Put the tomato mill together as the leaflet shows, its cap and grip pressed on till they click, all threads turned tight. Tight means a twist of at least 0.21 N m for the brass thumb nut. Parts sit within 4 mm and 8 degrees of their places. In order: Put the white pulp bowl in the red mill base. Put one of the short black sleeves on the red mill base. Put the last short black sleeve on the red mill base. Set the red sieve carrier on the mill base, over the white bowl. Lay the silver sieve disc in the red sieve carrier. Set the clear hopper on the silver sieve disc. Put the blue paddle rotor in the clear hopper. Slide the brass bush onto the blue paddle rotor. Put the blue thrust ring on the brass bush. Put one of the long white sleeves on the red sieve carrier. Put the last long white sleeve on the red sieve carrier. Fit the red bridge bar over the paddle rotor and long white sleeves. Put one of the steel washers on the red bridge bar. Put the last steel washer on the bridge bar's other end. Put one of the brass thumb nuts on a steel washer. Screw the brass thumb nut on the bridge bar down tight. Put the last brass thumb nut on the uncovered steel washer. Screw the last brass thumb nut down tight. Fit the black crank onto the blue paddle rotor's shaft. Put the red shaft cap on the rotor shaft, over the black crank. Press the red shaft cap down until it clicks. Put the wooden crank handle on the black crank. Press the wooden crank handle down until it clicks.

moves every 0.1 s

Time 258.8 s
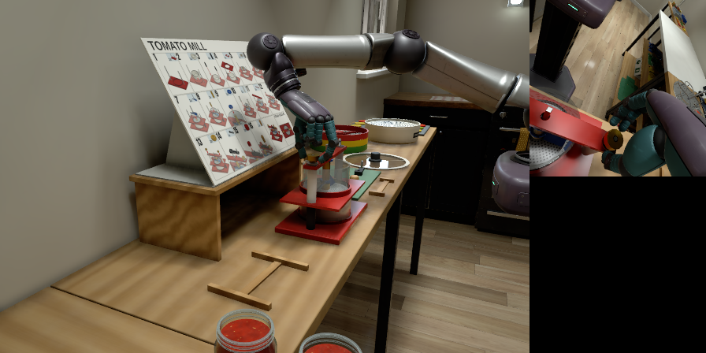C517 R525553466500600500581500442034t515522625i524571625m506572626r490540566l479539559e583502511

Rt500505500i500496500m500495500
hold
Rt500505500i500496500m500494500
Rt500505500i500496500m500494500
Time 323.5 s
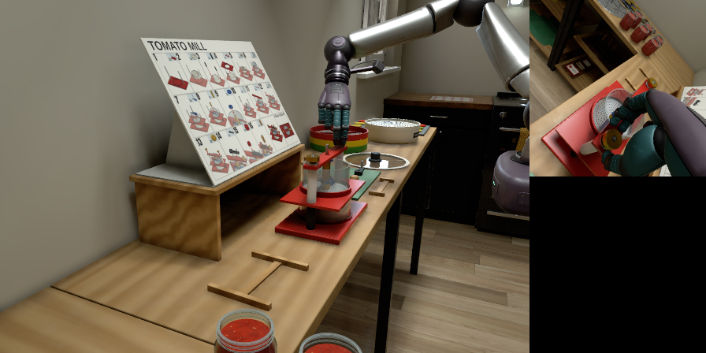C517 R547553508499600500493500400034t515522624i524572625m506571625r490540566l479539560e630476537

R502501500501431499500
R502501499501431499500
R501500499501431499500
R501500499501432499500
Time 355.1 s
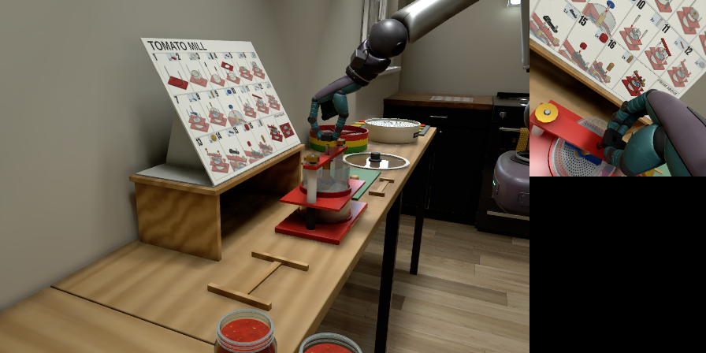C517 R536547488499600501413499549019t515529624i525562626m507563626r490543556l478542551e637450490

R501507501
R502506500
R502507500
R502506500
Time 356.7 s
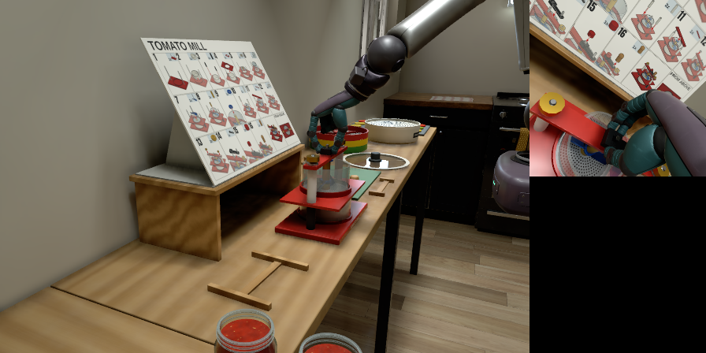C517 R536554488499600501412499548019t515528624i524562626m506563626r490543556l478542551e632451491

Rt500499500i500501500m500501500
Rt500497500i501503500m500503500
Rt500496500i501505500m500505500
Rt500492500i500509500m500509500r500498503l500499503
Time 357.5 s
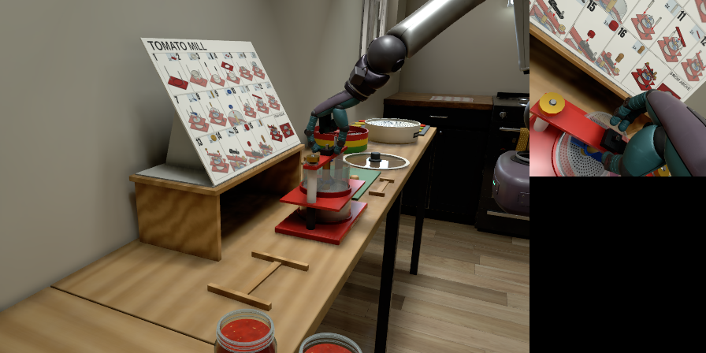C517 R535554488499600501412499548036t515521624i524572626m507572625r490541562l479539557e632451491

Rl500500502
Rl500500502
hold
hold
R502482501m500501500
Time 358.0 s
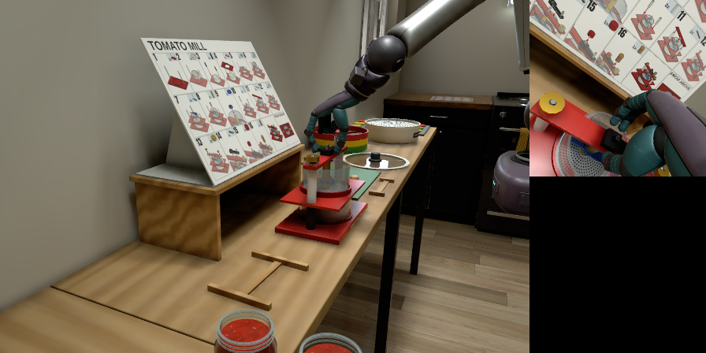C517 R536554488499600501412499548036t515521624i524572626m507572625r490541565l478539559e632451491

R503466504500498501500
R507462513500493501500
R512472523500486500500
R514485532500480499500
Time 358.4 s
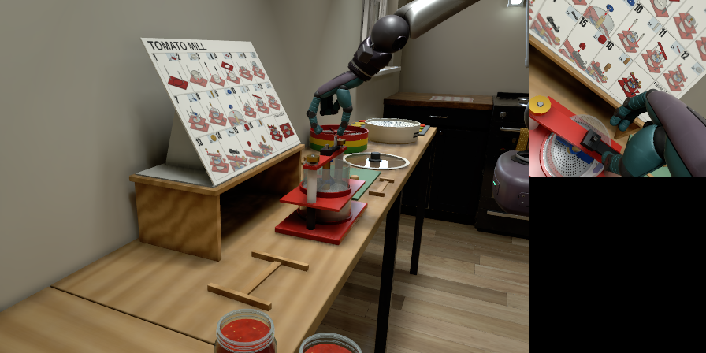C517 R538544492499600501408499539036t515521624i524572626m507573625r490541565l478539559e641449490

R514493536500477500500
R513499538500476500500e517503529
R513503539500476500500
R512507540500476500500
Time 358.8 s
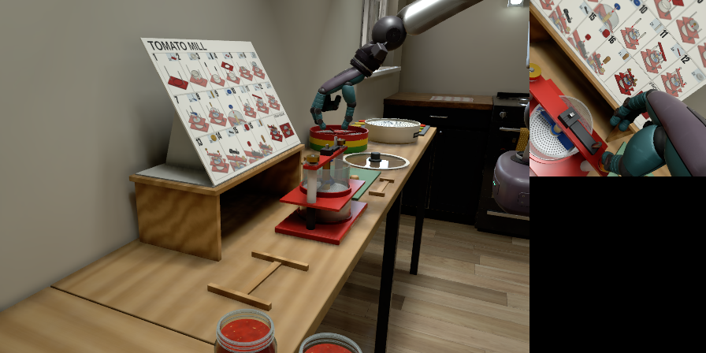C517 R542544505500600500401500512036t515521624i524572626m507573625r490541565l478539559e647449498

R511510540500476501500
R510516538500476501500
R509521535500476500500
R508526532500476500500
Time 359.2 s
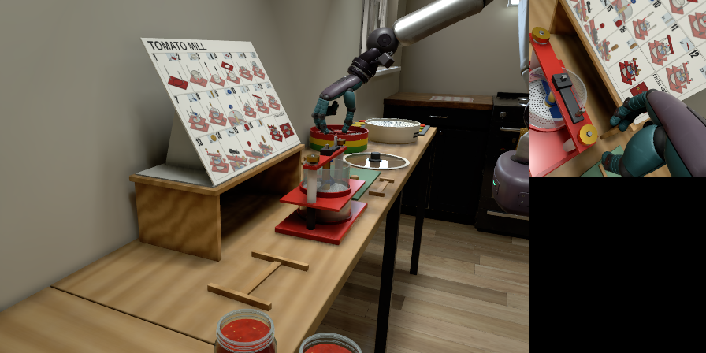C517 R545549517500600500401500484036t515521624i524572626m507573625r490541565l478539559e651457520

R507530529500476500500
R508533527500476500500
R509534525500476500500
R510535524501476500500
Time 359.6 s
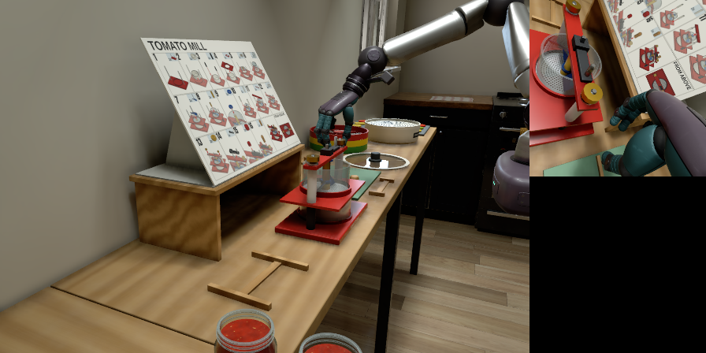C517 R547561527500600500410500457036t515521624i524572626m507573625r490541565l478539559e653473541

R509535523501476500500
R509535523500476500500
R509535522500476500500
R509535521500476500500
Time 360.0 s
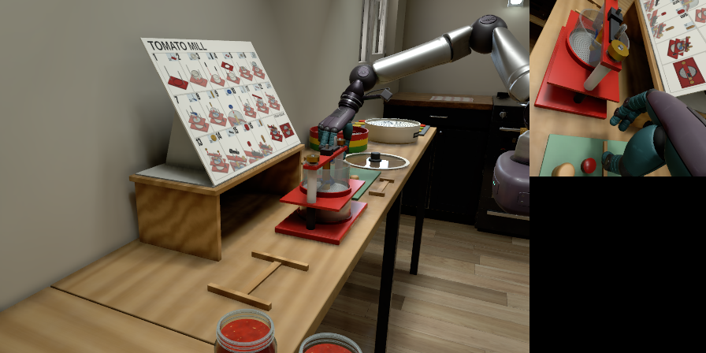C517 R550573535500600500426500433036t515521624i524572626m507573625r490541565l478539559e652491554

R508534519501477500500
R507533516501482500500
R506530513501487500500e492532512
R504521508500492500500e495523508
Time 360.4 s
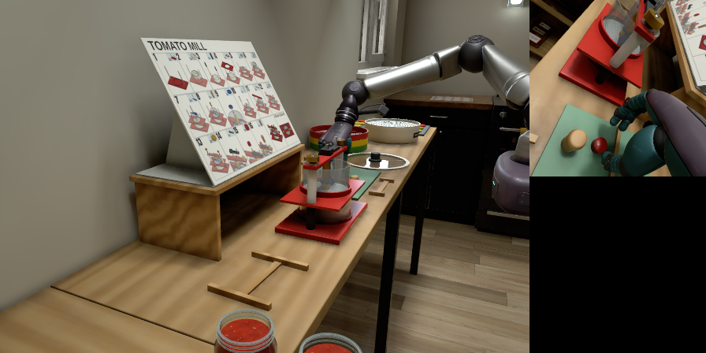C517 R552584541500600500441500419036t515521624i524572626m507573625r490541565l478539559e650503559

hold
hold
R501500499
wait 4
R500499498
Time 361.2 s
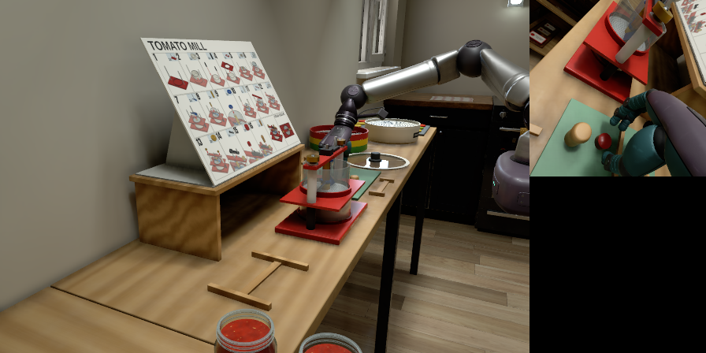C517 R553586541500600500443500418036t515521624i524572626m507573625r490541565l478539559e649507560

hold
hold
R500499499
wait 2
R501508499
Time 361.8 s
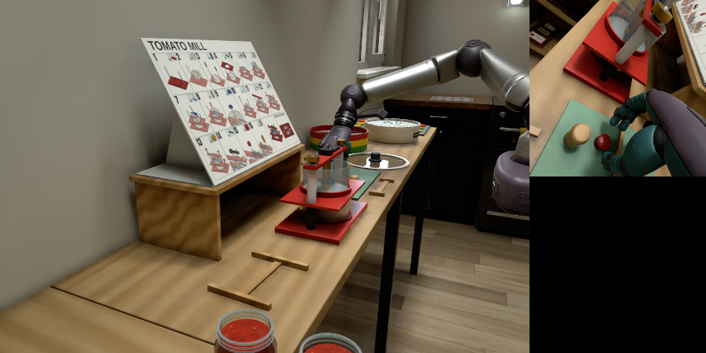C517 R552586541500600500443500418036t515521624i524572626m507573625r490541565l478539559e649506560

R501517499500501499500
R501521499
R500519499
R501512499
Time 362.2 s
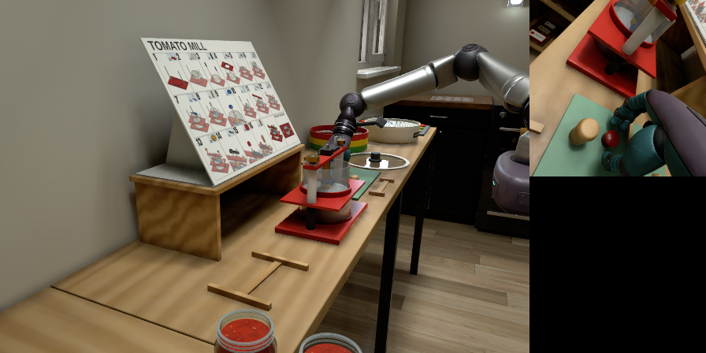C517 R553593541501600500442500418036t515521624i524572626m507573625r490541565l478539559e648509561

hold
hold
hold
Rt500505500i500494500m500495500
hold
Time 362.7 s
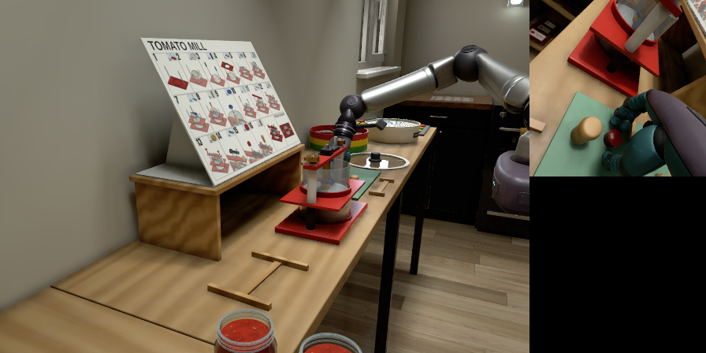C517 R553593541501600500442500418034t515522624i524571626m507572625r490541565l478539559e647510561

Rt500505500i500494500m500495500
Rt500504500i500494500m500495500
Rt500504500i500494500m500495500
Rt500504500i500494500m500495500
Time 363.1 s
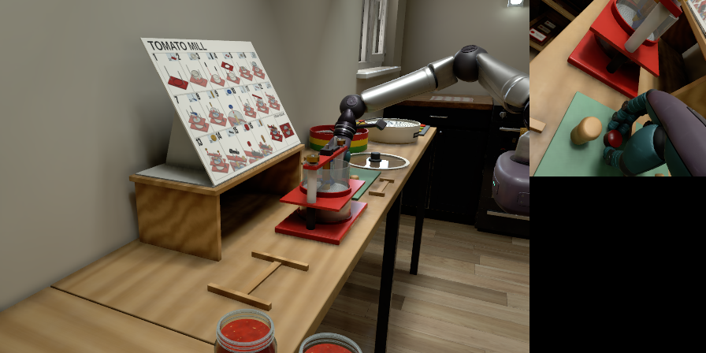C517 R553593541501600500442500418020t515528624i524563626m507565625r490541565l478539559e647510561

Rt500505500i500493500m500495500
Rt500499500i500499499m500495500
Rt501506498i499496498m500498499
Rt502513496i498494498m499497498r500500498l501500498
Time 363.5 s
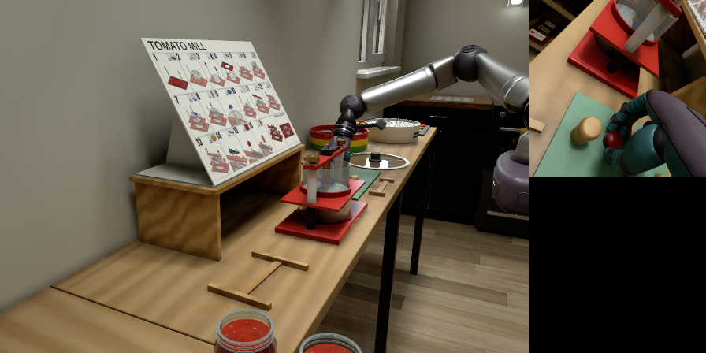C517 R553593541501600500442500418018t515527625i524560625m507561626r490541565l478539559e647510561

R500497499t502519494i498492498m499495497r500500497
R499484496500502500500t502517495l501500497
R496468491500506500500i499491497m500493497r500500497
R493457485500512500500r500500497l501500498
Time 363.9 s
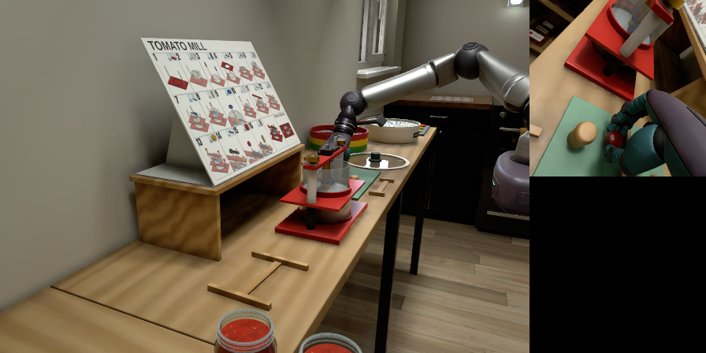C517 R552589540501600500440500420015t515530624i524560626m506562625r490541562l479539556e648507560

R490454480500518500500t501515496l500500498
R488454476500522500500r500500497l500500498
R487454474500523501500
R487454473500523501500r500501497l500501498e501451470
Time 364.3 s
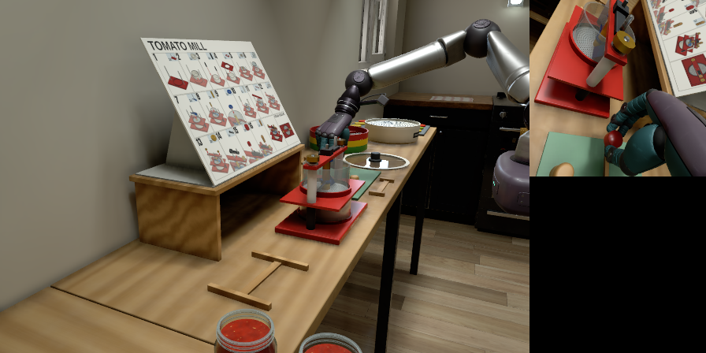C517 R548573533501600500424500436015t514530624i524560626m506562625r490540559l479540554e649491554

R487455472500523500500e499450465
R486455472500524500500e497449460
R486456471500524500500t502516495r500501499l500501498
R487457470500524500500
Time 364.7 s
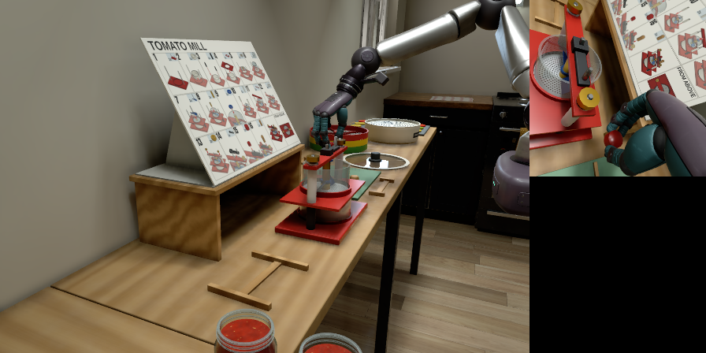C517 R543558523501600500409501459015t514530624i524559626m506562625r490541557l478541552e649473540

R489460468500523500500
R491465463500523501500r499501499
R492471458500523501500
R494478455500524500500
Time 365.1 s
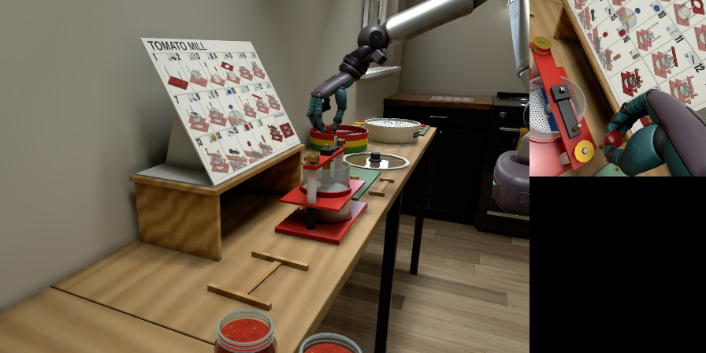C517 R539546511500600500401500486015t514530624i524560626m506562625r490543556l478541551e646458519

R495485452500524500500
R496492453500523500500
R497498455500522501500
R497504462500519501500
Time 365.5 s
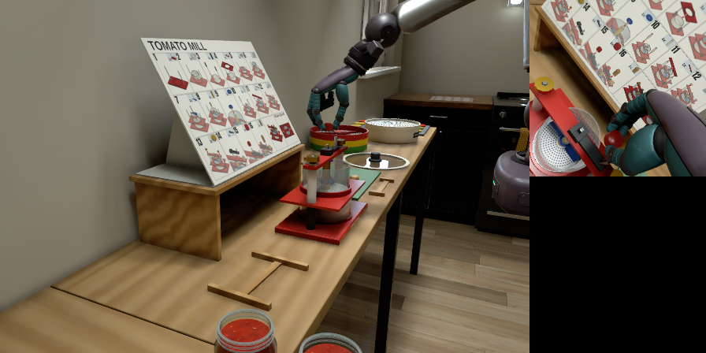C517 R537543495501600500401501513015t514530624i524560626m506562625r490543556l478541551e643450497

R498508469500514501500
R499508481500508501500
R500504491500504500500
hold
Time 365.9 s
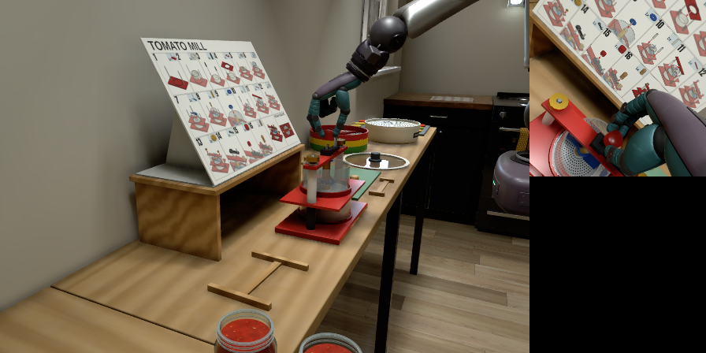C517 R536545487500600500403500526015t514530624i524560626m506562625r490543556l478541551e640449490

Rt503515496i498491497
hold
hold
hold
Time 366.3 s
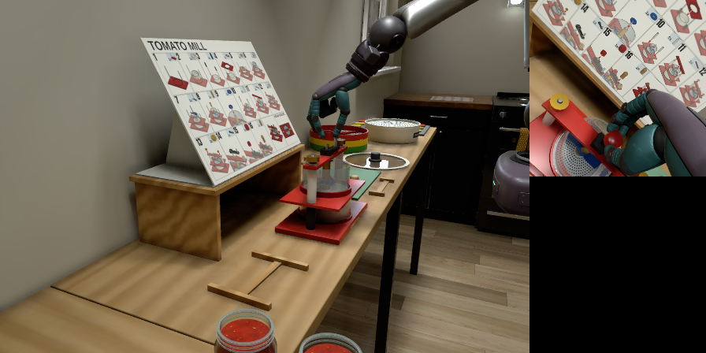C517 R536545487500600500403500526015t515530624i524560626m506562625r490543556l478541551e640449491

hold
R502500501
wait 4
R502502500499500501500
R501504500499500502500
R501506500499500502500
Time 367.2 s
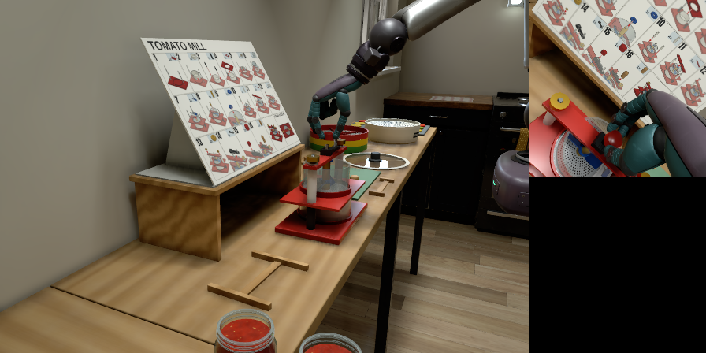C517 R536546487499600499403499526015t515530624i524560626m506562625r490543556l478541551e640449491

R501506500499500502500
R502506500
R502506500
R501506500
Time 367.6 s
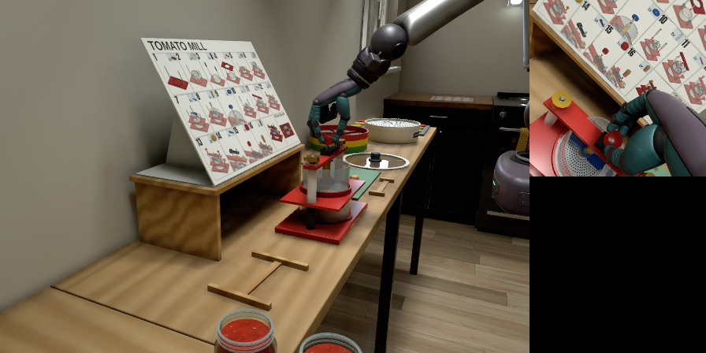C517 R536549487498600499403498526015t515530624i524560626m506562625r490543556l478541551e639449491

R501507501
R501506501
R502504500
hold
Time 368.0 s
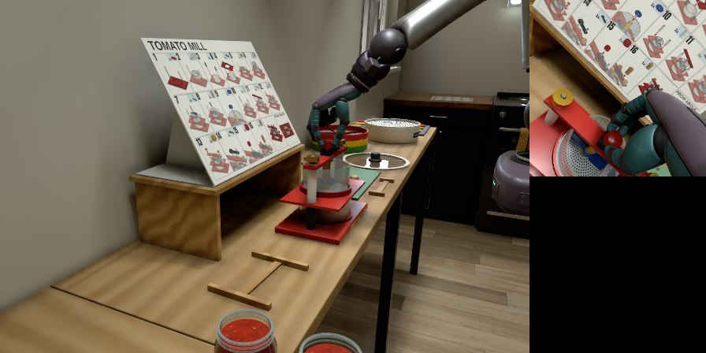C517 R536551487498600499403498526015t515530624i524560626m506562625r490543556l478541551e637450491

R502500500
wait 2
Rt501511497i498494498m500495498
Rt500503499i500498499m500499499
Rt500499500i500501500m500501500
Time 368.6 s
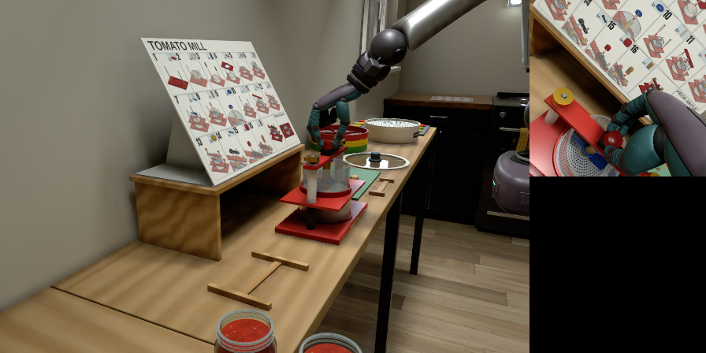C517 R536551487498600499403498526017t515529624i524560626m506562625r490543556l478541551e637450491

Rt500497500i500503500m500503500
Rt500495500i500506500m500505500
Rt500489500i500515499m500512500r500498503l501498503
Rt500493500i500511500m500509500r500498507l501498505
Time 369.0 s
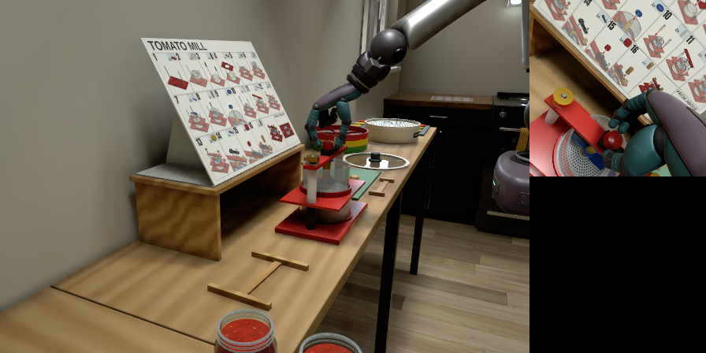C517 R536551487498600499403498526035t515521624i524571625m506571625r490541558l478540552e637450491

Rm500505500r500500505l500499504
Rr500500503l500500505
Rt500501500i500499500r500500502
R501498501l501499503
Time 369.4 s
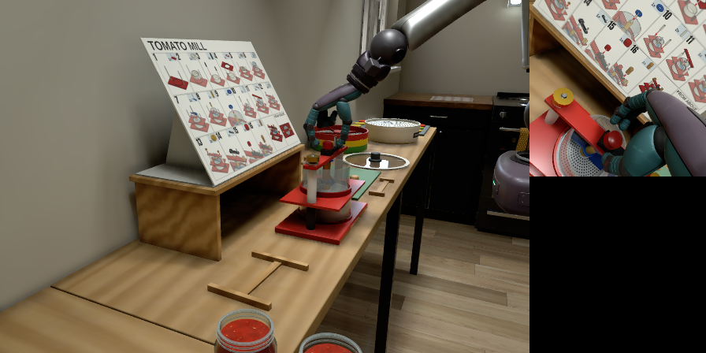C517 R536551487498600499403498526038t515520624i524574626m507574625r490541563l478539558e637450491

R502491501501500499500r500500502l501500502
R503485502501500498500r500500502
R504481503
R505483504
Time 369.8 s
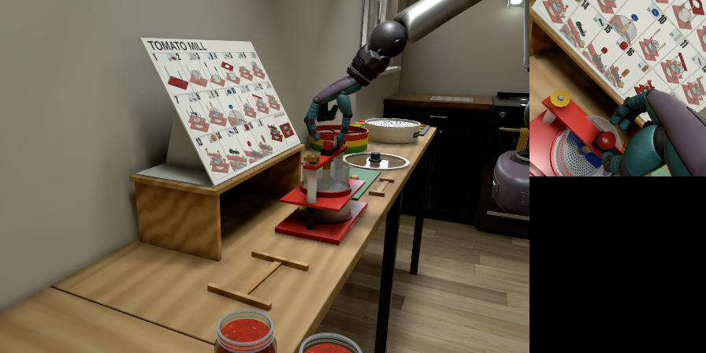C517 R536546488500600500403500526038t515521624i524573626m507574625r490541565l479539560e639449491

R504488503r500499501
hold
hold
R501499501
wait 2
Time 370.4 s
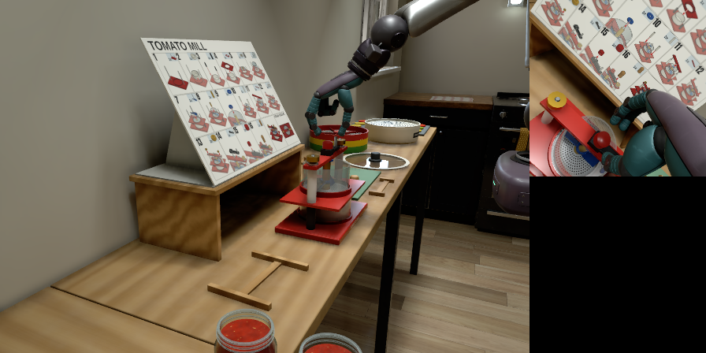C517 R537544488500600500403500526038t515521624i524573626m507574625r490540566l479539560e641449490

Rt506502501i500505500m500501501
Rt532518497i501519500m500512502r500499508l500500501
Rt550539484i502546490m500544500r498512538l499501518
Rt545557466i502555479m499563488r494557553l491523541
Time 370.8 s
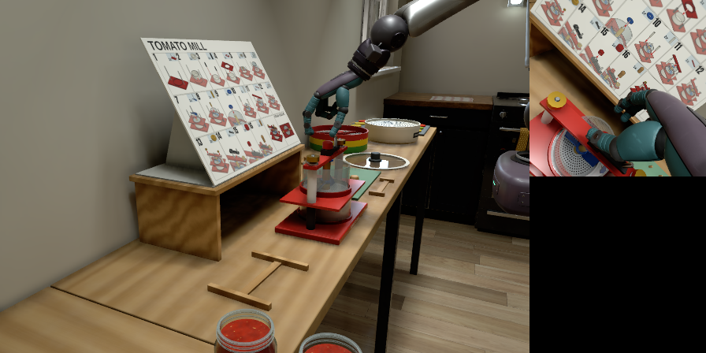C517 R537544488500600500403500526044t557546617i526607622m507603628r489543593l478538571e641449490

Rt515562456i501546473m498561475r493600523l482567534
Rt490549463i500523483m498535478r495590493l480578507
Rt486526480m499510492r499540485l489549492
Rt492508495i498497504m499497503r500508493l499514492
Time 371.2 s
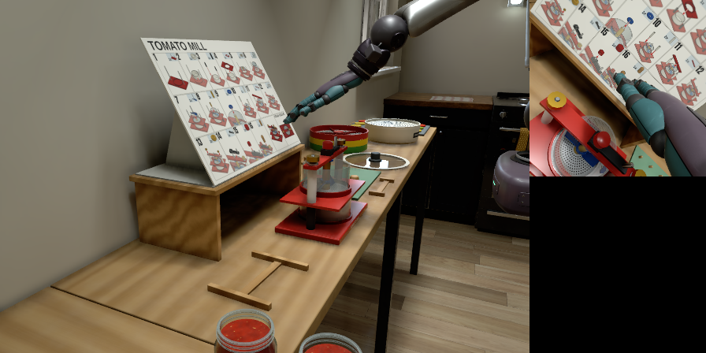C517 R537544488500600500403500526027t559603574i526640600m505649606r483637605l460614593e641449490

Rt498492507i493474520m499474516r501488507l500501499
Rt494477513i490442528m499423512r503448515l503478510
Rt483464512i494421518m501406479r506411490l512440502
Rt471456501i498438505m503429452r506421457l516431477
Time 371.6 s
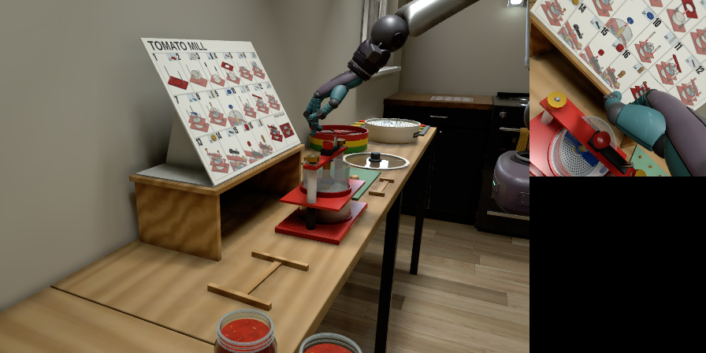C517 R537544488500600500403500526000t546576588i517569629m505557607r488562610l469569602e641449490

Rt473464494i500468497m502472457r503459451l512452458
Ri500489497l508484468
Rt490489497i500499500m500499494
Rr500500495l501500495
